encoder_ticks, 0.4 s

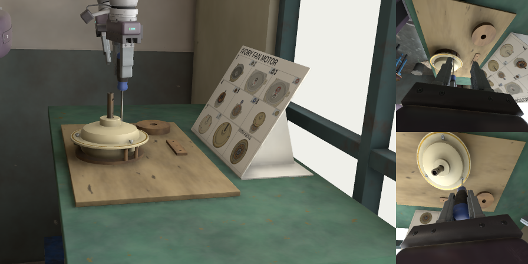R joints -37 30 32 81 0 36 20, 405 69 1021, 1 0 -100, -28 96 0, 27. L joints 23 4 73 65 35 50 -139, 418 233 1029, 8 -44 -89, 100 0 9, 42. Torso joints 837. Base. Camera 199 -1208 1238, 29 92 -27, 96 -29 6
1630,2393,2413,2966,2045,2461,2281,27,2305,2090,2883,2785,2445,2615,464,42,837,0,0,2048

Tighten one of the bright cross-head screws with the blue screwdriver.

1631,2392,2414,2971,2053,2457,2908,0,2306,2091,2883,2784,2445,2616,465,42,837,0,0,2048
